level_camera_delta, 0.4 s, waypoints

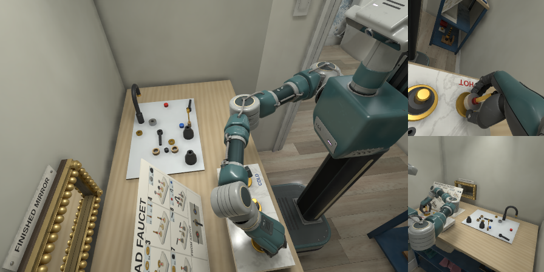R 153 631 184, -1 100 -2, 95 0 -32, 33, tips 15 23 124, 23 72 125, 6 70 125, -10 41 66, -21 40 60. Base. Camera 717, -2 74 68, 100 2 0

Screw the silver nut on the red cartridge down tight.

R500499501500500500482t501509498i499494499m500493499r500500496l500500497 B500500500
